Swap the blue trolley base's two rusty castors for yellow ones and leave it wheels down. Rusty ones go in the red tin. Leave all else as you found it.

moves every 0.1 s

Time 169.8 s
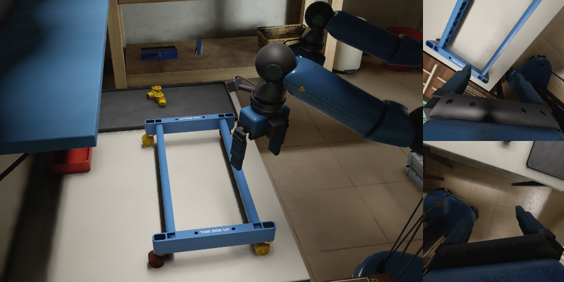C534 R562665556485599503444489582094e646626537 L523651454489599507582505557094e602621436

hold
R498498500499499501500
R494495500497497502491
R487490501493494503500
R481485501490490505482
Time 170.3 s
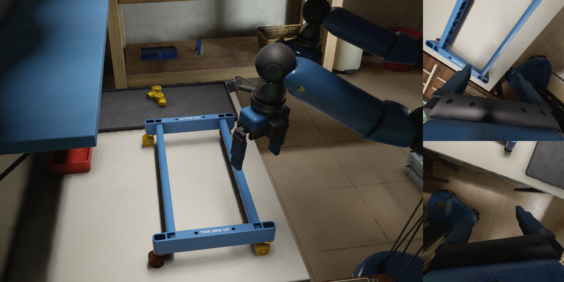C534 R558662556482598494439493579094e644626539 L523651454489599507582505557094e602621436

R474479501487487508500
R469475501484484510476
R466471502482482511500
R466470502482482511500
R470473501484485510500
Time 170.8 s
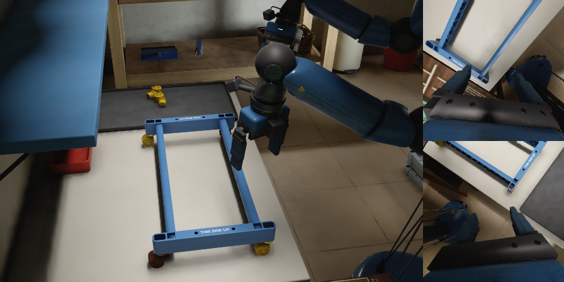C534 R540648557472586458418501557070e629619549 L523651454489599507582505557094e602621436

R476477501487487509500
R484483501491491507500
R490489500494495504500
R495494500497497502500
R498497500
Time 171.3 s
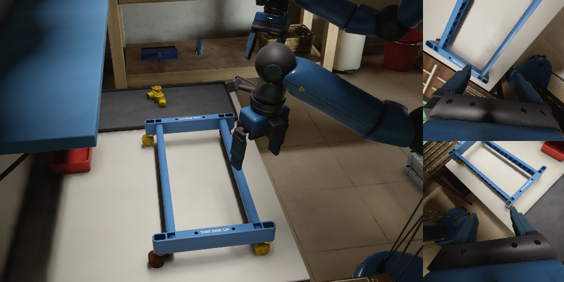C534 R533641557471577443411500546070e621613556 L523651454489599507582505557094e602621436

R499499500499500501500
hold
R501500500500500500500
hold
hold
B501499503
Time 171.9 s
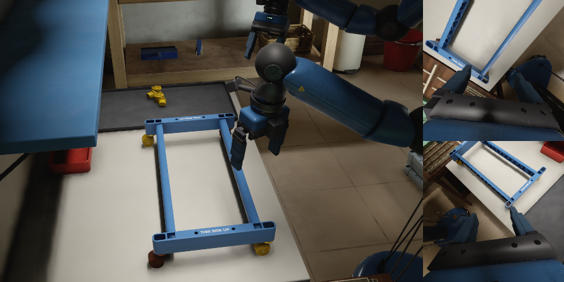C534 R533641557470577443411500546070e621613556 L523651454489599507582505557094e602621436

B505496511
B511492522
B516488532
B521485542
B525482550
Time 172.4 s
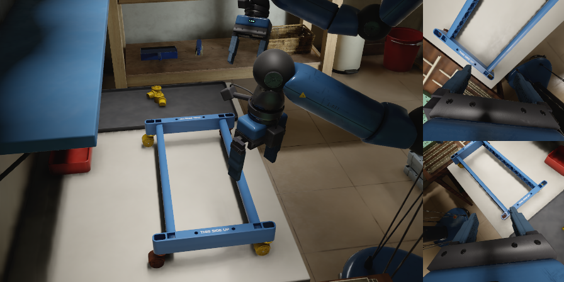C534 R521641550476577440407500537070e608613557 L521651446488599506576505565094e602621436

B529480557
B531478562
B533478566
B533478567
B533477567
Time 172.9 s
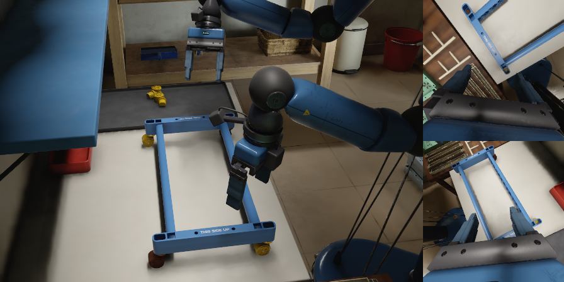C534 R491641524493577436401500512070e576613554 L517651424487599503556505582094e598621435

B532478565
B531479562
B528481556
B524483549
R501499499 B519486541
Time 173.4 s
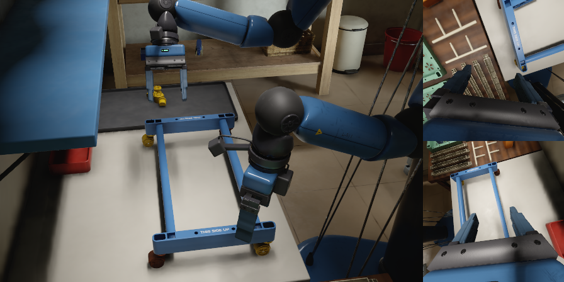C534 R471642498507577436401500490070e547613545 L518652406487599500537505593094e596621434

B515489531
B510492521
B505496510
hold
hold
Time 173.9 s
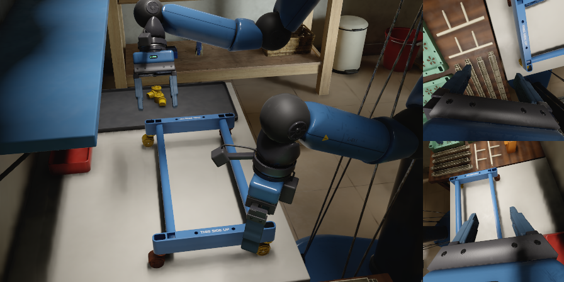C534 R468641491510577437401500485070e539613541 L520651402487599500533505594094e595621434

hold
hold
hold
hold
R500503500 L500502500
